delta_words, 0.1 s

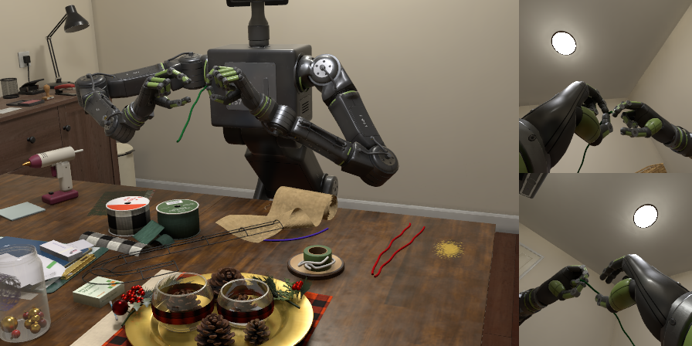R -195 255 1558, 93 0 -38, 0 -100 0, 29, tips 15 25 124, 24 69 125, 6 69 125, -10 40 66, -22 39 60. L -144 244 1565, -96 0 -28, -1 100 1, 0, tips 17 -36 107, 20 -50 108, 7 -44 68, -10 -42 60, -21 -40 55. Camera 580, -1 29 96, 100 3 0

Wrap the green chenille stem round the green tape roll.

R right 0 open 1t500500500i500500500m500499500r500500499l500500500 L right 0t500497498i500503498m500500500r500500499l500500499
